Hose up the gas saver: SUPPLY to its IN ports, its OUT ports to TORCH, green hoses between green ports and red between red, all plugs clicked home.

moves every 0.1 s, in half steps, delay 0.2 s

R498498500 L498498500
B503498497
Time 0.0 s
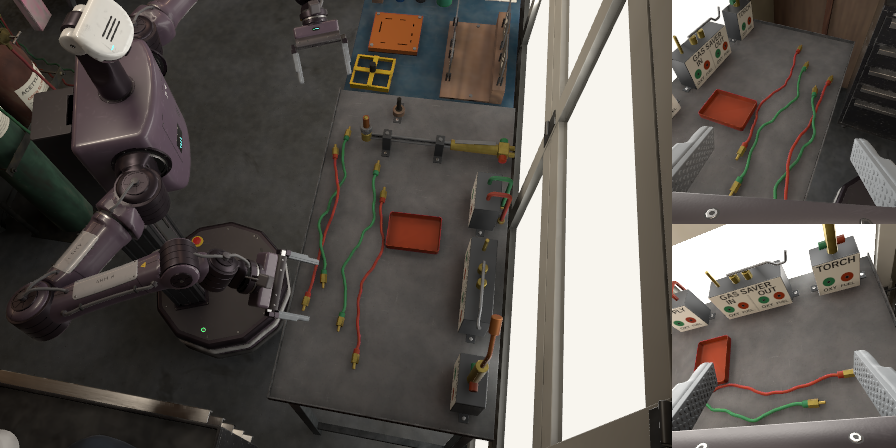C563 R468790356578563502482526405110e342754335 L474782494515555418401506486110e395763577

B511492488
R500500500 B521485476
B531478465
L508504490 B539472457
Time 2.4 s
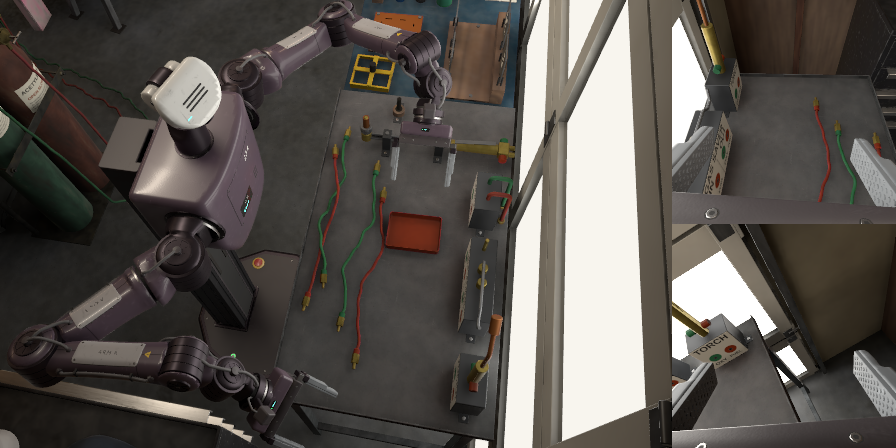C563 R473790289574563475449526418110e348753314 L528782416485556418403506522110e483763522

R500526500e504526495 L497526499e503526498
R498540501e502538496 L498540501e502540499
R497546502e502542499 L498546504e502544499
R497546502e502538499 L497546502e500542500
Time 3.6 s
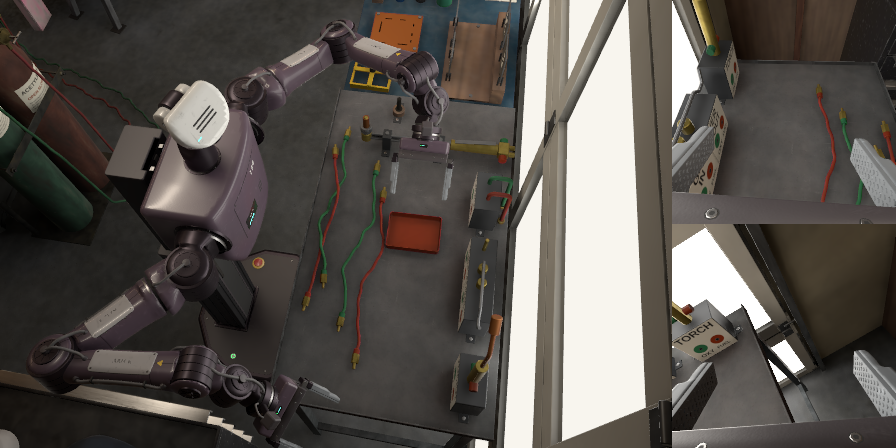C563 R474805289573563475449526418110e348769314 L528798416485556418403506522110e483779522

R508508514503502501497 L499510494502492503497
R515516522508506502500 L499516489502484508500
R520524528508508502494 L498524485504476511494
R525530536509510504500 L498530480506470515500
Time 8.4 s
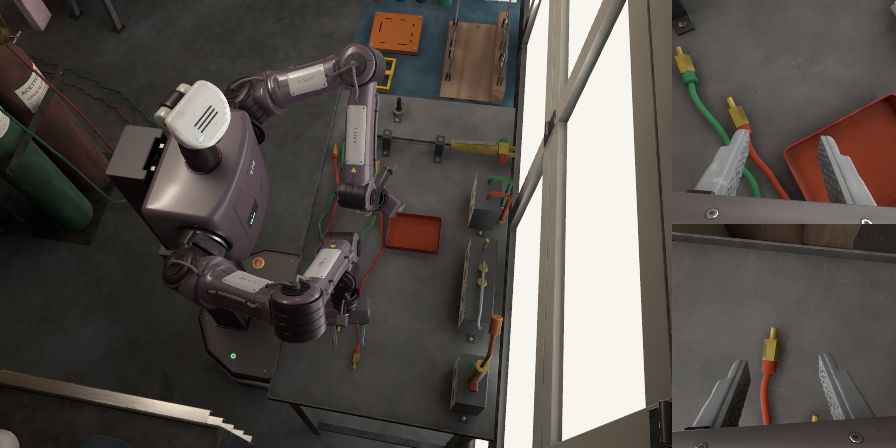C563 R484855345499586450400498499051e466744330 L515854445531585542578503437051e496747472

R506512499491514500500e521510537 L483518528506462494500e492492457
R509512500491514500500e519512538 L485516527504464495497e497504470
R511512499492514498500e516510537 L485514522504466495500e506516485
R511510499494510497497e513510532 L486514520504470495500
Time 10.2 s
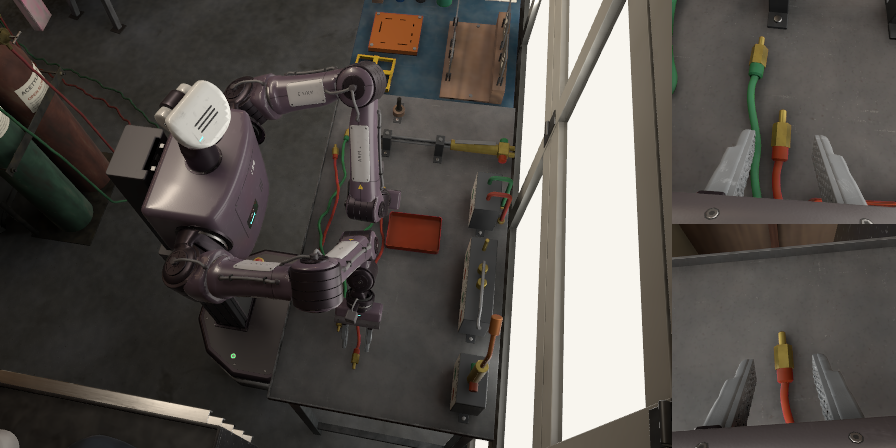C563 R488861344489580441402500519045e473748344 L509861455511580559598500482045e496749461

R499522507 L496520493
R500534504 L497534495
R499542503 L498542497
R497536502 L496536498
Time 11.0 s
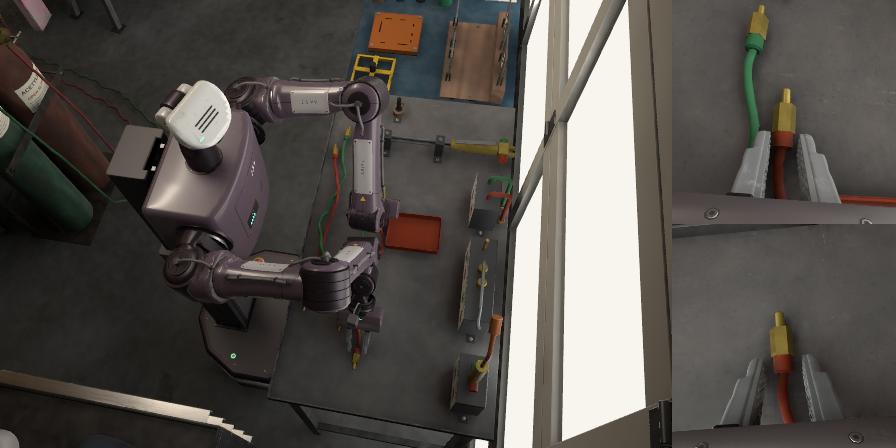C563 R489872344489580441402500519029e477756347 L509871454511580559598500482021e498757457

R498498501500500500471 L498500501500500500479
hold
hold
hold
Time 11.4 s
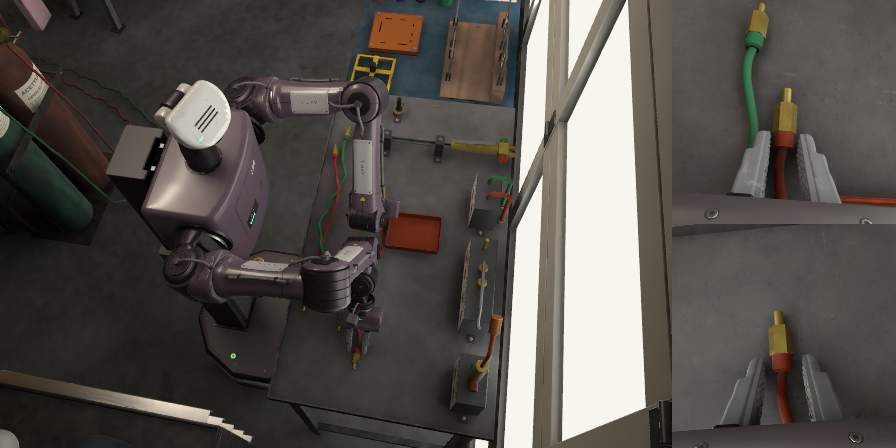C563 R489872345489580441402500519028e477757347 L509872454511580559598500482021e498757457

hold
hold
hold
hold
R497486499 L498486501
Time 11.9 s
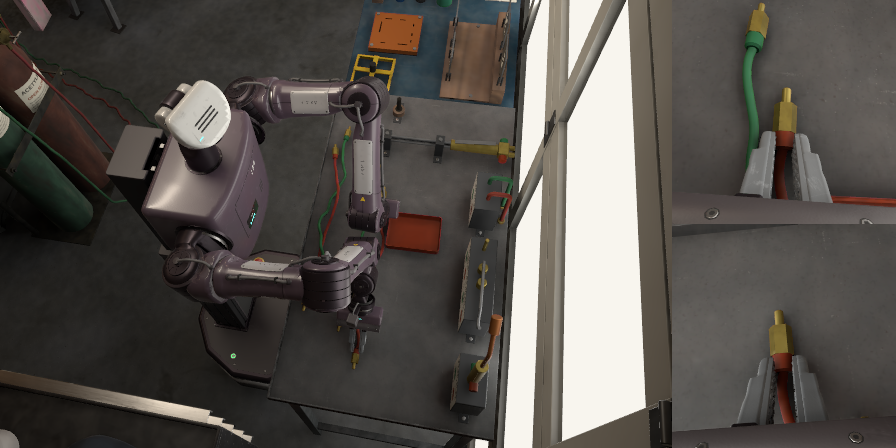C563 R489872345489580441402500519013e477757347 L509872454511580559598500482013e498757457

R497472499 L500472500
R500452500500498500500e486462496 L499450498e491464508
R502434496500496500500 L500434496500504500500e479442500
R513426483500488500500 L513426483500514500500e469430485
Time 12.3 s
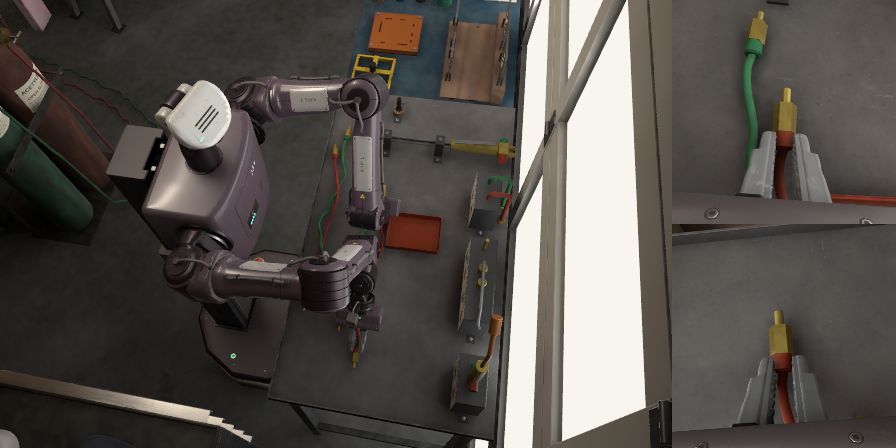C563 R489868344489580441402500518013e476754346 L509868454511580559598500482013e497755458

R524430470500478500500 L529430470500524500500e468442477
R536448459500470500500 L537448456500530500500
R542468456498466501500 L542468449500534500500
R544482459498464501500 L545482445502536499500
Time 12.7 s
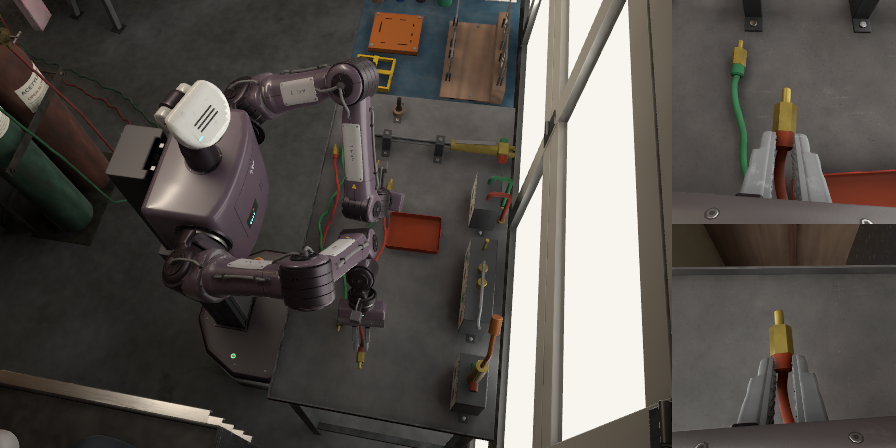C563 R493853340497580440400500506013e470742343 L514853449519580557595500469013e491741456

R544490464499464498500 L544490443502536499500
R543496466499464498500 L540496441499538498500
R540498468500464500500e484506459 L536498438499538498500
R540496473500464500500e480514445 L534498435500536500500
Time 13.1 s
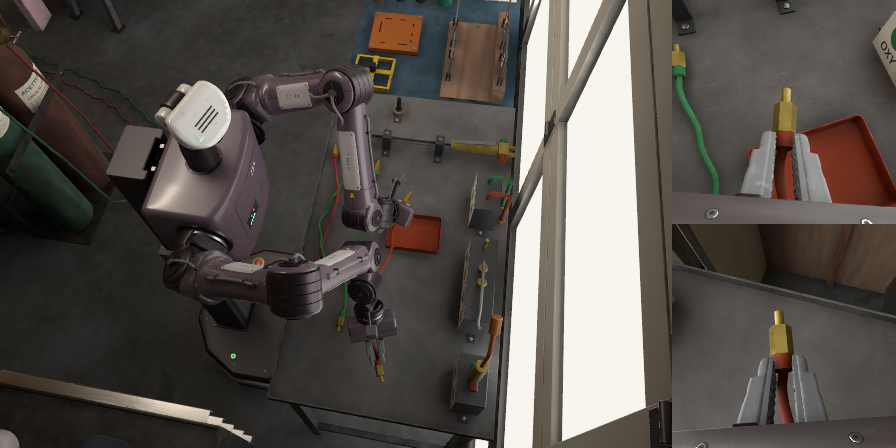C563 R503850331513580441402500479013e465736338 L524849436533580551583501444013e488738450

R539498476502464499500e480516445 L533498433500536500500e503516485
R538498478499464498500e478516446 L531500432499536498500e509522492
R539498483499464498500e475518448 L529500433499536498500e510524494
R536498487500464500500e471518450 L526498428500538500500e509524492
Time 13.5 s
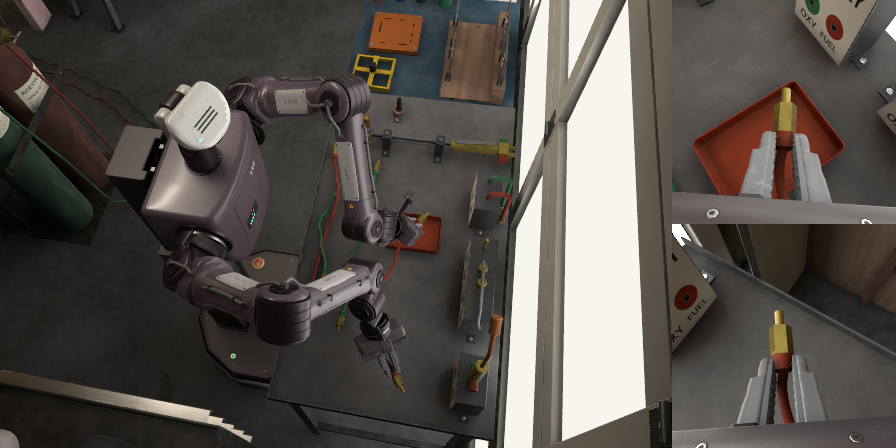C563 R513849324528580447412500453013e461738327 L531849421546580539564500423013e487740445

R534498488500464500500e469518449 L523498427500536500500e511526496
R531498489500464500500e464522449 L519498425498536501500e515532498
R529498490500464500500e464522452 L517498424497538499500e516536500
R528496493500464500500e463522454 L514498423499538498500e516538500
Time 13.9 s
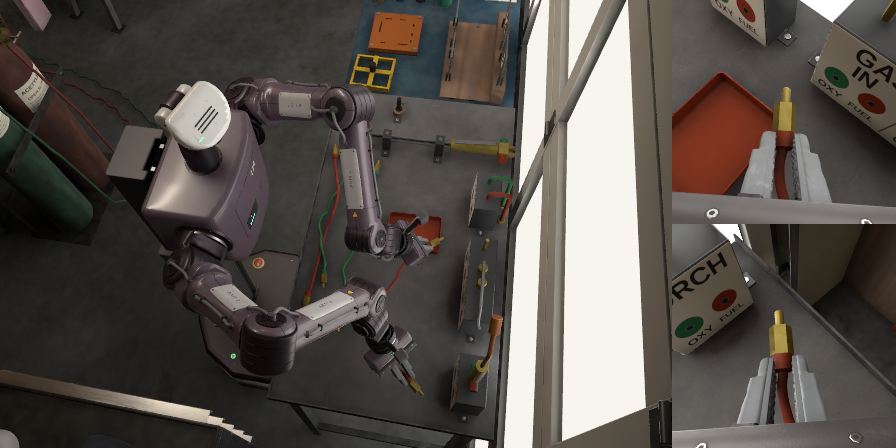C563 R521850320542580456428500431013e454741316 L537849405555580525541501409013e489745443

R525496495500464500500e462524457 L512498424499536498500e514540497
R521498497500464500500e462526462 L510498423500536500500e513540495
R520500498500464500500e464526465 L506500421500536500500e507534492
R516508500500464500500e469530469 L501508421499536498500e505536488
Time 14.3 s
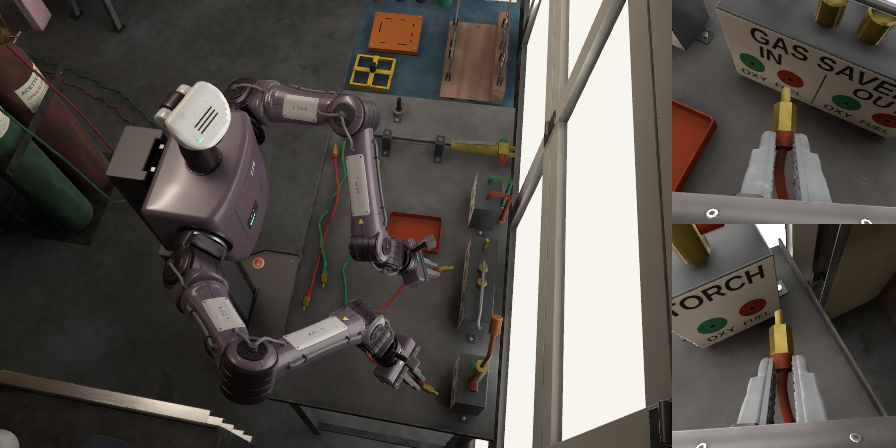C563 R527850318552580469449500414013e445746305 L541849387560580508513500401013e492752443

R514518501500466500500e476534474 L499518425499536498500e503538485
R511534503501472497500e487544477 L496536440500528500500e502548487
R506546503499480498500e494552481 L496548461498520501500e505554488
R501544502500490500500e503544489 L496544481e502544495
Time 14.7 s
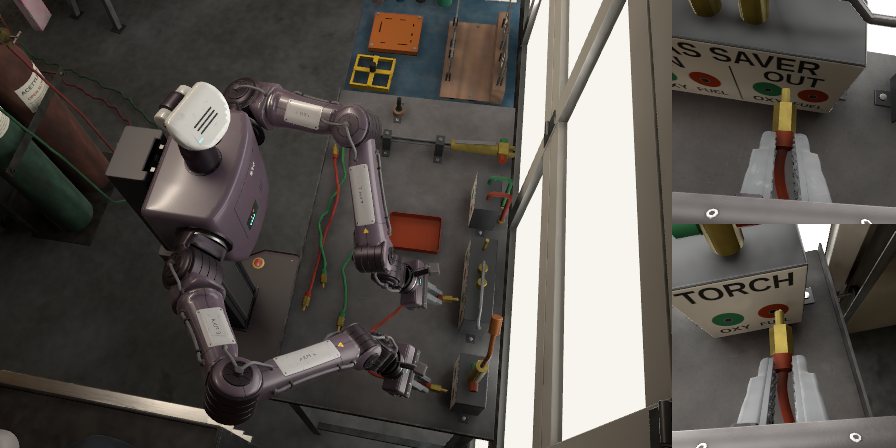C563 R531853318558580484473500404013e438752298 L542853370560579493487501401013e493760441

R498530504500496500500e505528497 L498528497499504498500e503530498
R498510504 L497510502
R495500503 L496502505500500500500
L498498504
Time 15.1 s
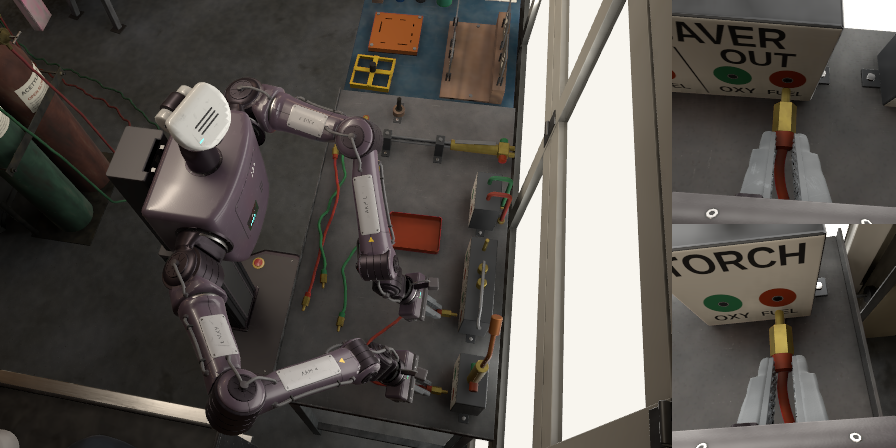C563 R532862318559580488480500402013e437761295 L542861365560579488480500402013e494769439

hold
hold
R499498503
R500498504
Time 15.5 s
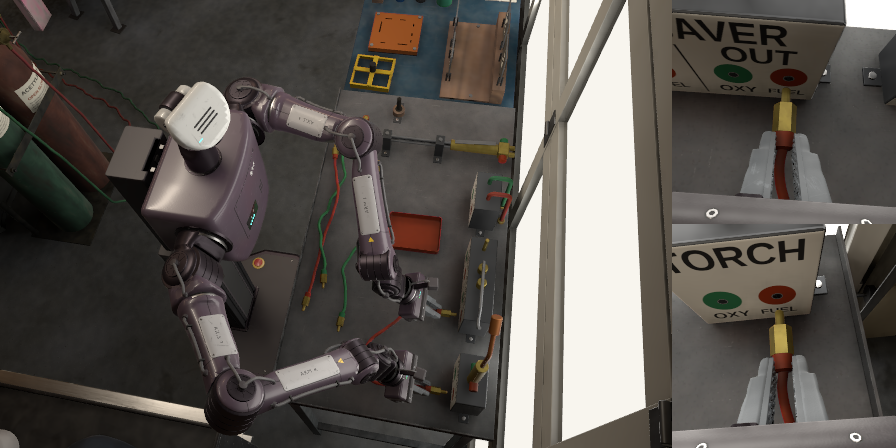C563 R532862318559580488480500402013e437761295 L541862365559579488480500402013e494769439

L498496505
hold
hold
hold
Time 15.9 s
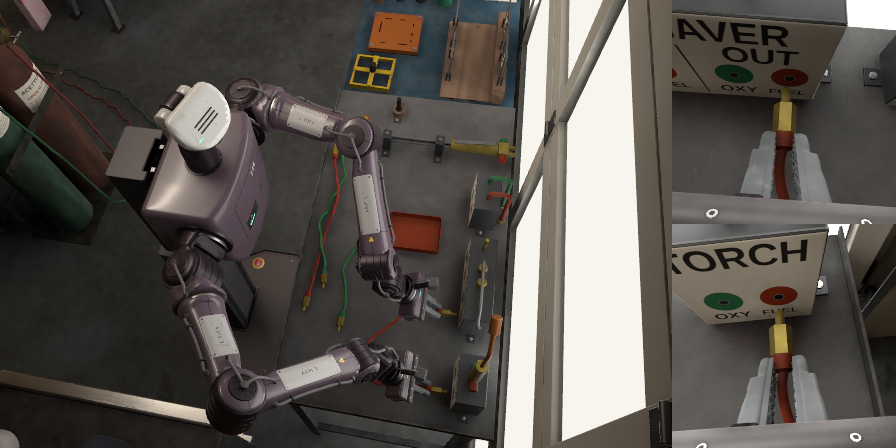C563 R532862318559580488480500402013e437761295 L542861366559579488480500402013e494769440

R503496501 L500498500
R509496500e504512500 L503498498500502500500
R511496499500498500500e503516498 L505500497
R510498497e505514502 L506498499e504516500
R512496500499500498500e508512502 L509498500e504522502
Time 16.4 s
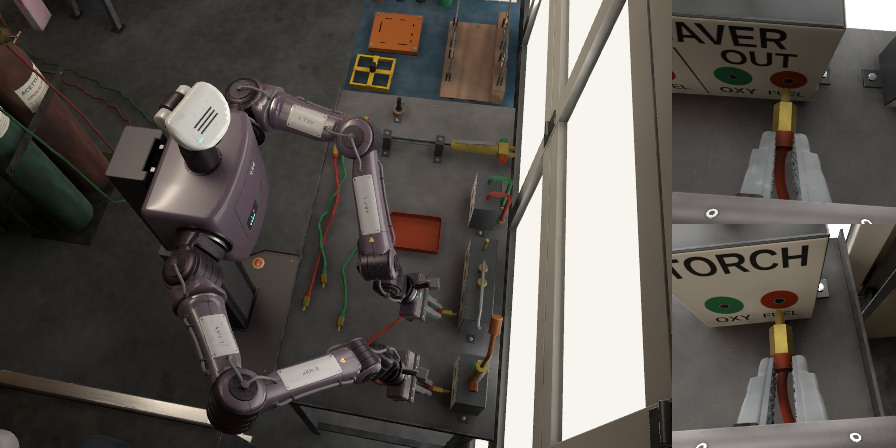C563 R533861318559580488480500402013e437762295 L542861365559580488480500402013e494769439

R512498500e508512502 L511498503e501518502
R514494501501500497500e508510502 L513496502499500498500
R514496501501500497500e508512502 L515496503498498497500
L511496503
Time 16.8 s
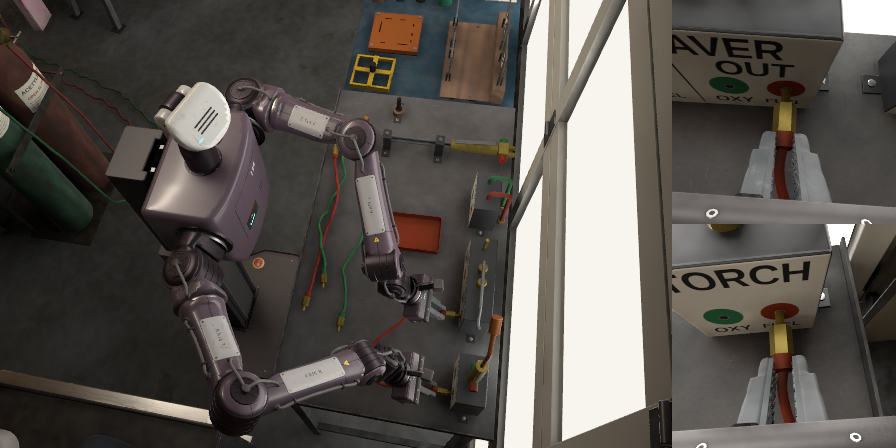C563 R536861317560579488480500402013e438765295 L544862365559580488479500402013e494772440

hold
hold
hold
R518494499498500497500e509508504 L518496504500498496500
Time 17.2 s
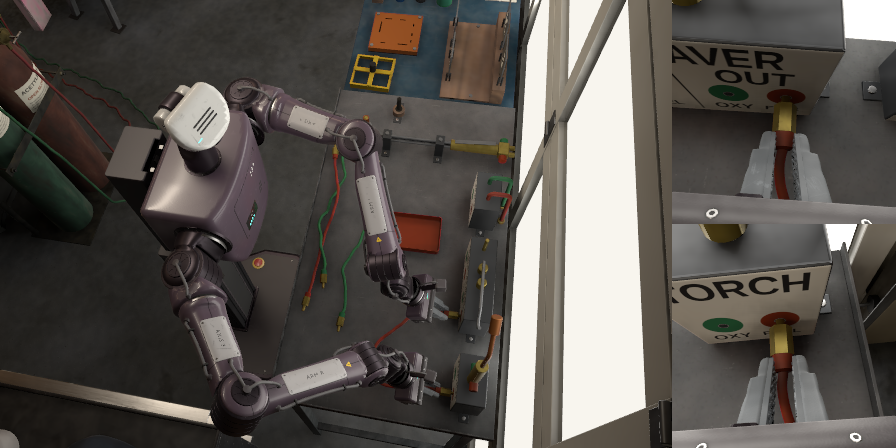C563 R538861317560579488480500402013e438766295 L546862364560579487480500402013e494773440

R531492498499502494500e514522504 L534494504499498494500
R539490496501502493500e516524505 L543494503
R544488496e512522505 L548494503498496492500
R544488496500502491500 L548494503
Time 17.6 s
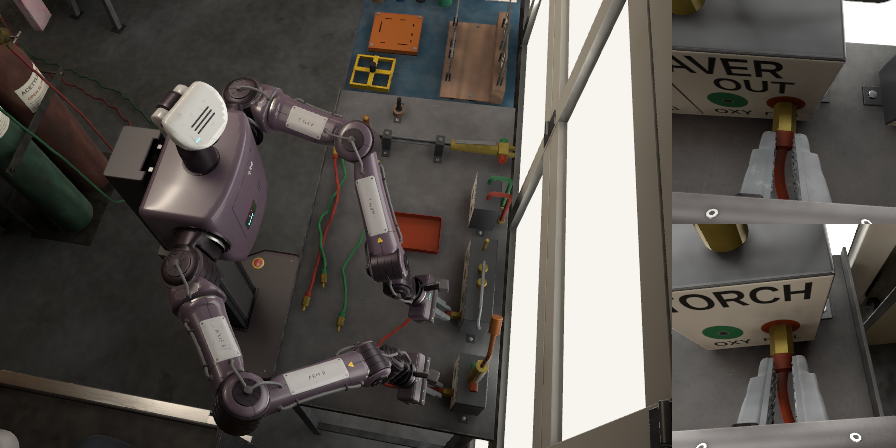C563 R539861316560579488480500402013e439768295 L548862364560579487479500402013e494773439

hold
hold
R529492498500502491500 L531494503498498492500
R517494497499502494500 L520496503497500495500
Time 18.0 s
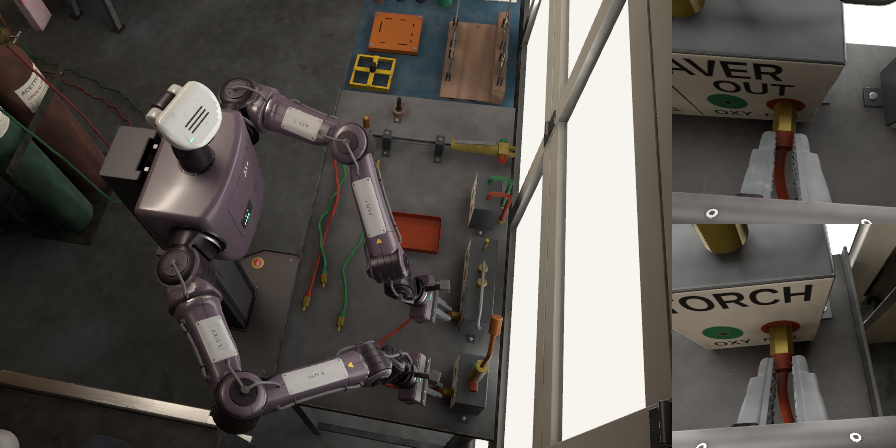C563 R539861316559580488480500402013e440771296 L548862364559579488480500402013e493775438

R504496500498500497500 L506496503499500498500
R497498502500500500500 L495498503500502500500
R493498504 L490498503500502500500
R493500504500500500516 L490498503500500500516
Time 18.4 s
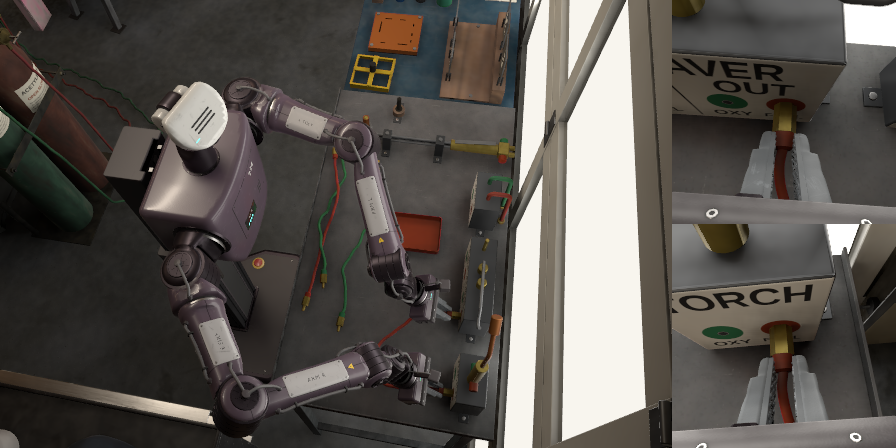C563 R539861316559580488481500402013e438771294 L548862364559580488480500402013e494774439

R497498504 L495498503
R502498503 L500498504500500500500
R502496503499500498500
hold
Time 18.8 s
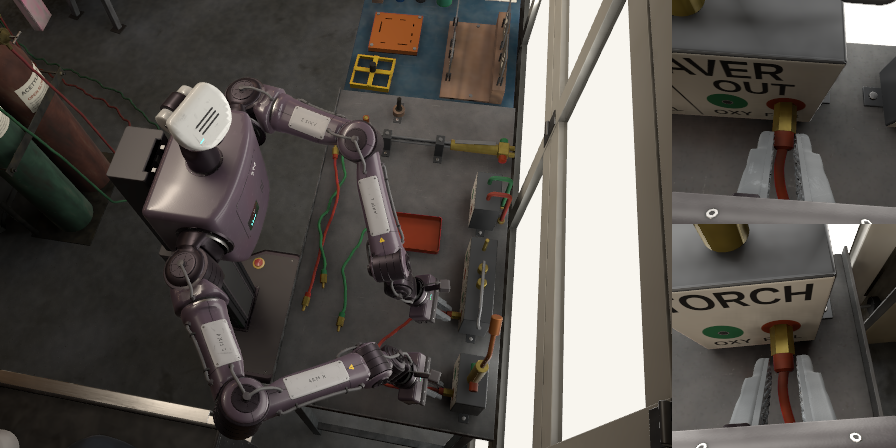C563 R539862316559580488481500402027e437771294 L548862364559580487479500402023e494773440

R498498501500500500500
R498498501
L499498503
hold
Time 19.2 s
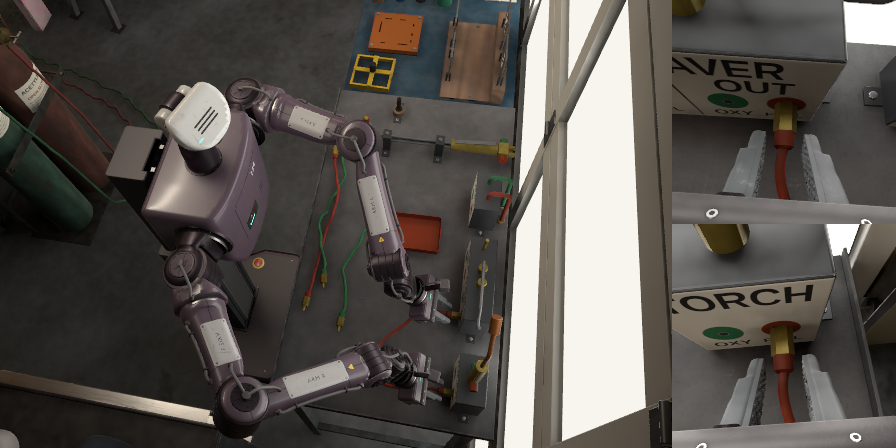C563 R539861316560579488480500402029e437771294 L548862364559580487479500402029e494773440

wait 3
R497498502
hold
hold
R498496501
hold
R498492501 L498492501
R498482501 L498480501
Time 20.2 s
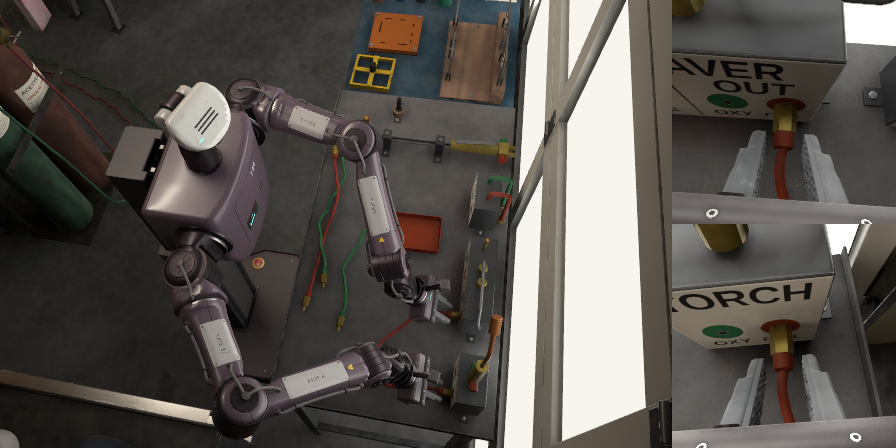C563 R539861316560579488480500402029e437771294 L548862364559580487479500402029e494773440

R496464505500504500500 L497464511500498500500
R491448508500508500500 L495448528500492500500
R485448513500518500500 L495448551500482500500
R479464519500528500500 L491464578500472500500
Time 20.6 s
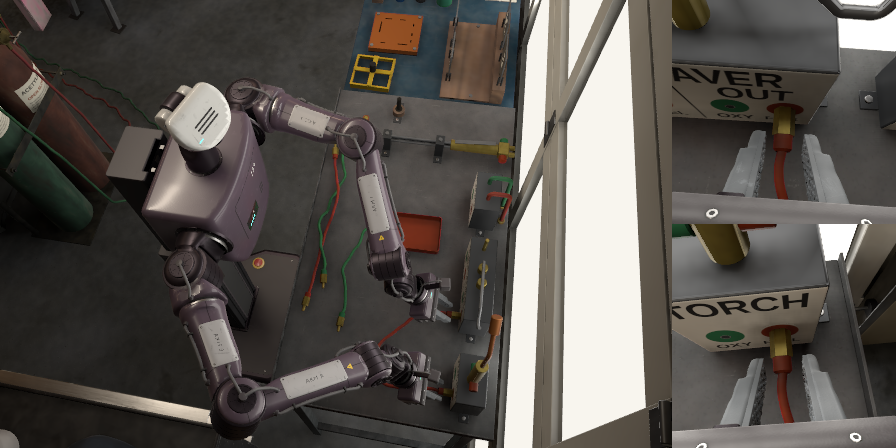C563 R539857316559579488479500402029e436769293 L548858365559580488480500402029e494771441

R474480524500534500500e532488516 L489482598500468500500
R470492524500536500500e540488521 L487492604500466500500e511486540
R465496527498536501500 L483498604500464500500e504474528
R459498525498538501500 L477500602500464500500e496456518
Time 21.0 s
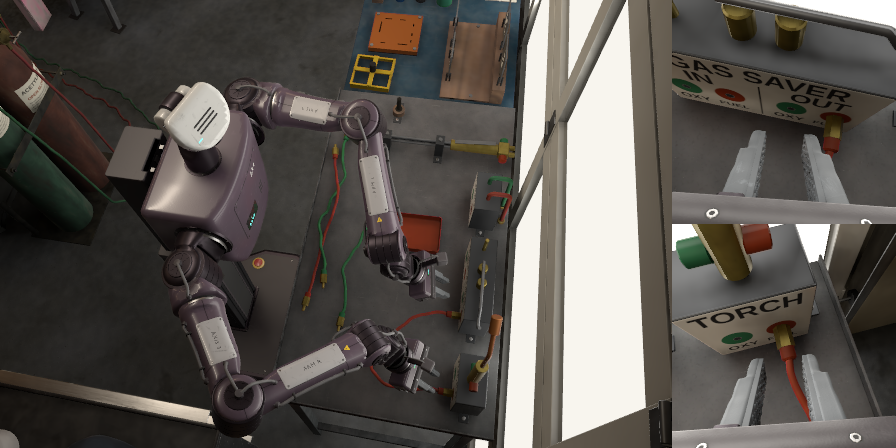C563 R534850319556580477461501408029e438766295 L546850380561579499498500400029e497765449

R457498526500538500504 L475498602500464500504e492448514
R455500530500536500500 L473500603501464502500e489450509
R455498535500536500507e557482548 L470500602501464502507e488454511
R453500536500538500500e561466560 L469502600500464500500e490464515
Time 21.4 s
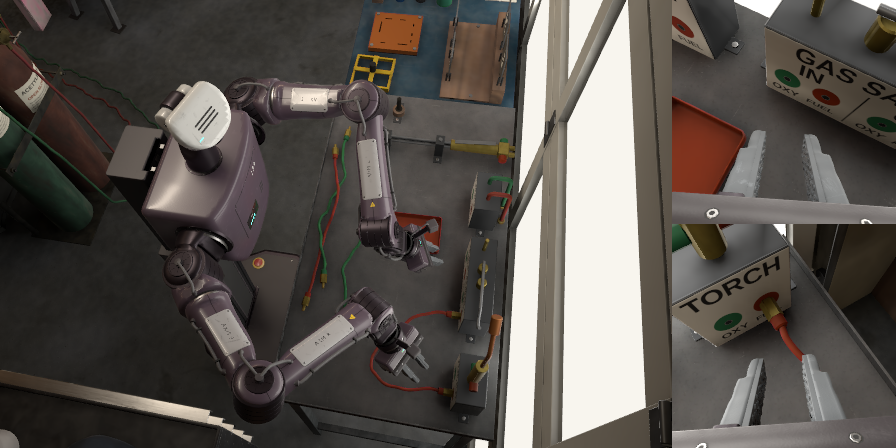C563 R526849325547580462437500422029e448765300 L542849402559579515525499403029e497756455

R450502537500538500504e559460568 L467504599500464500504e495476519
R449504540501538502500e555454577 L463504597501464502500e494476517
R447506541501536502500e550452584 L461506593501466502503e497484523
R447508541500536500500e543460584 L460508587500468500500e496486521
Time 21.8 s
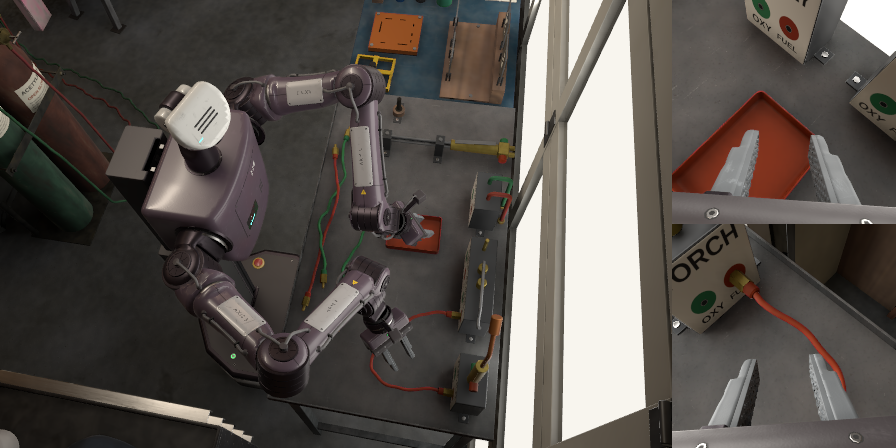C563 R516850332536580451419500442040e459758312 L536850424553580530550499413040e495747460

R447508541500536500505e536474581 L459510583500468500500e495486516
R447510544500534500500e531484575 L459510578500468500500e501496522
R449512545500532500500e525492569 L458512576500468500500e506506531
R450514546500530500500e522494568 L456514573501470502500e505510534
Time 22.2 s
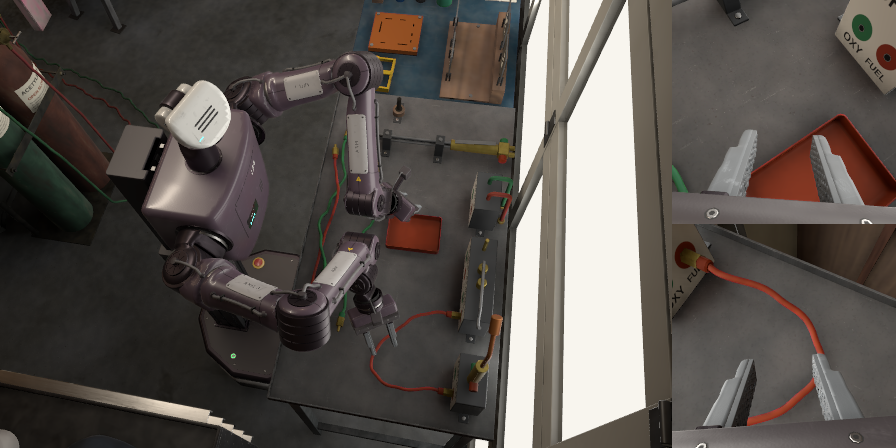C563 R505852341521580443406500466045e469749330 L527852444543580542570499429043e494743464

R450512546500530500500e516492569 L458514568501470502503e505510534
R451512548501530502500e512490567 L459514565500472500500
R452514550501530502500e510492566 L457514561500472500500
R454516549500528500500e506494568 L457514559500472500500
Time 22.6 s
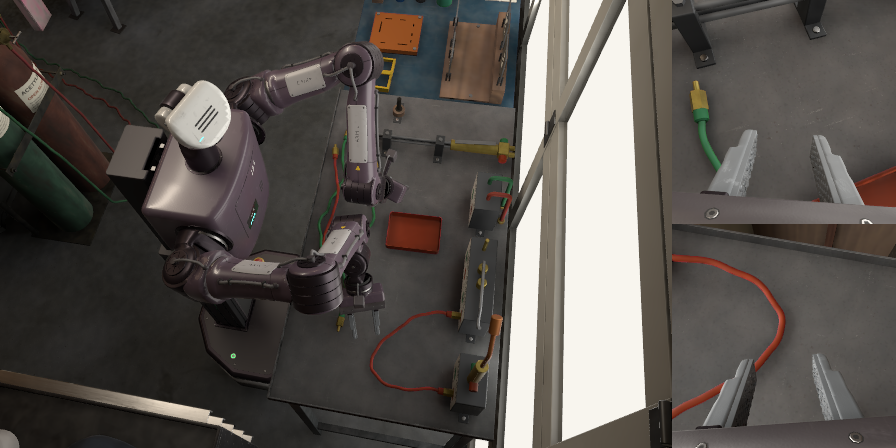C563 R494855351507579440401500489045e473747346 L519855460532580551585500447043e495744472

R456514548500526500500e501494564 L459514553500474500500
R458512547502526499500e500498553 L460512548501476502500
R464510539502522499500e503506533 L467510539501480502500
R475508525501514502500 L475506525500486500500
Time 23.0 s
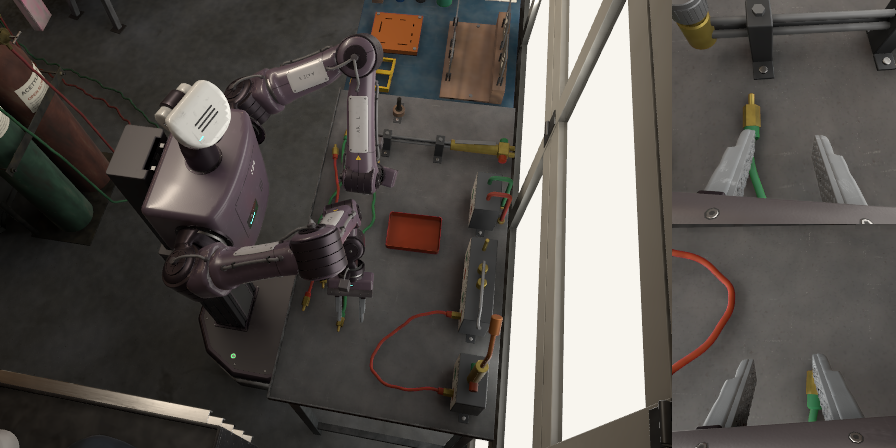C563 R484858362494579440401500511045e474745360 L510858473521580556594499466046e495746480

R485506513501508502500 L486504512500492500500
R493502504 L495500503
L497498499
hold
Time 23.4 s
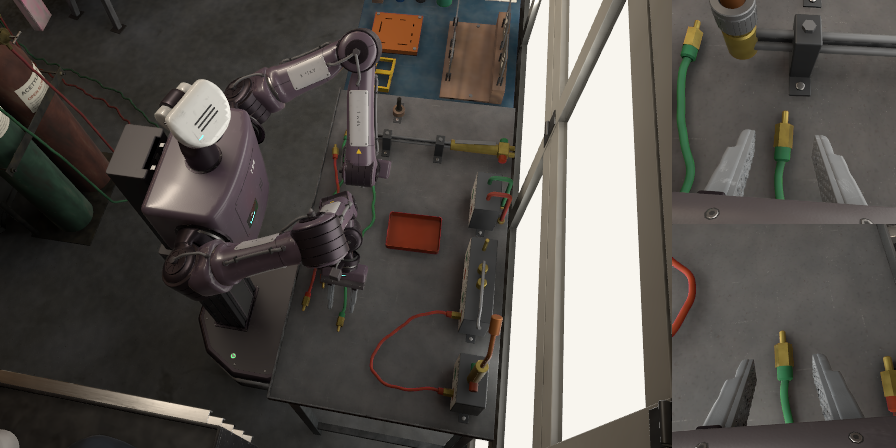C563 R479860369486580441403500523045e475747365 L505860479514580558597500477046e496748484

hold
hold
L498498497
R498500497 L497498495
R497502495 L497498495
